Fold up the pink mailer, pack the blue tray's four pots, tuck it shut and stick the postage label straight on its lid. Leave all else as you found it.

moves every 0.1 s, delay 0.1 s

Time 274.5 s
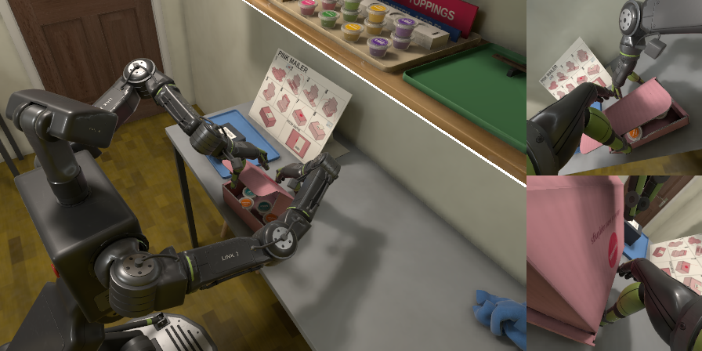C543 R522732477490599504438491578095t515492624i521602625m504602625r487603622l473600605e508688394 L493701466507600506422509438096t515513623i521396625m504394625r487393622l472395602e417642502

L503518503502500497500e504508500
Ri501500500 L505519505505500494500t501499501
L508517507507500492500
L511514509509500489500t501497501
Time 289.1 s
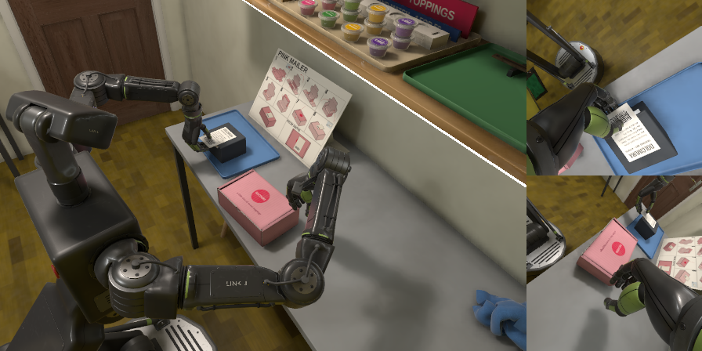C543 R529709438512598487435518574029t515525625i521569625m504570626r488570622l473572609e520679362 L449723535552577538562436545016t515469624i521437625m504439625r487439622l472437609e370661519

Lt500496500i500505500m500505500r500505500l500505500
Lt500496500i500505500m500505500r500506500l500505500
Lt500496500i500505500m500505500r500505500l500505500
Lt499500500i500505500m500504500
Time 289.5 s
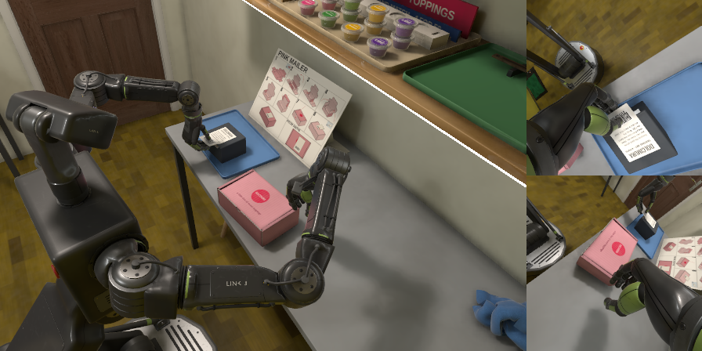C543 R529709438512598487435518574029t515525625i521569625m504570626r488570622l473572609e520679362 L449723535552577538562436545005t515464624i521443625m504445625r487446622l472444609e370661519

Lt500498499i500502499m500501499r500504500l500504500
Lt500493498i500503499
Lt501489497i500503499m500501499
L500499499i500503499
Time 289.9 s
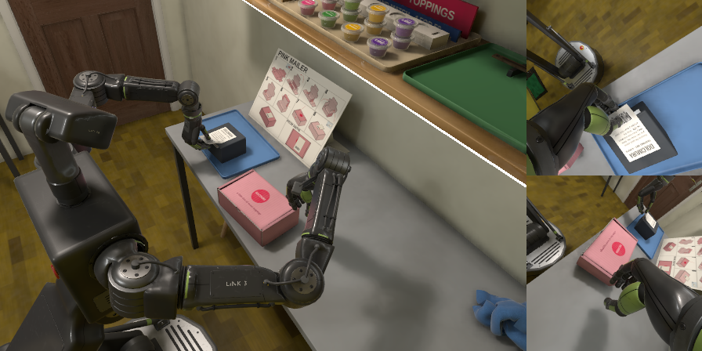C543 R529709438512598487435518574029t515525625i521569625m504570626r488570622l473572609e520679362 L449723535552577538562436545002t515463624i521445626m504447625r487451622l472449609e370661519

Li499505498m500503499r500501500l500501500
hold
hold
L501493499i500503499
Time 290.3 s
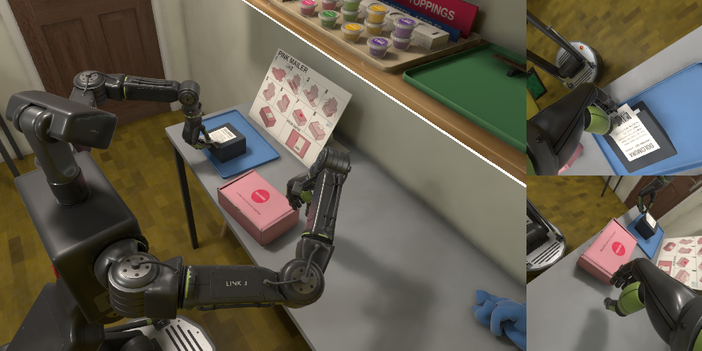C543 R529709438512598487435518574029t515525625i521569625m504570626r488570622l473572609e520679362 L449723535552577538562436545000t515462624i521447625m504448625r487452622l472450609e370661519

L502486501
L503483502m500503499
L504482502
L506481503
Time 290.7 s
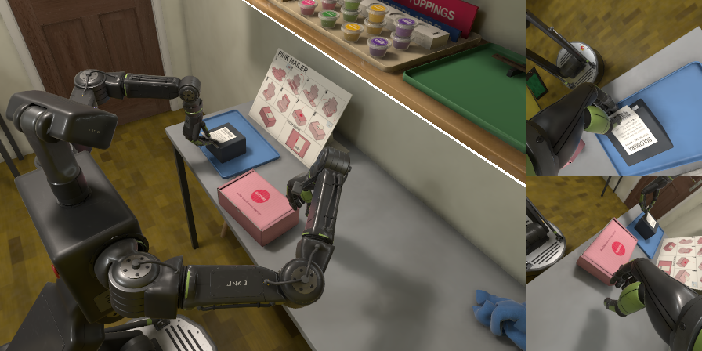C543 R529709438511598487435518574029t515525625i521569625m504570626r488570622l473572609e520679362 L450719536552577538562436545000t516460624i521447625m504448625r487452622l472450609e371660519

L507481504
L509481505
L509480506
L510479506
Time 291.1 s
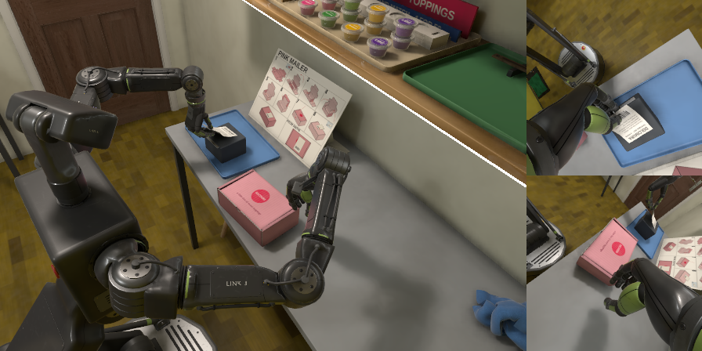C543 R529709438512598487435518574029t515525625i521569625m504570626r488570622l473572609e520679362 L454710539552577538562436545000t516460624i521447625m504449625r487452622l472450609e376656519

L509478506
L508474504e512489498
L506471501e509486497
L506471491e508485496
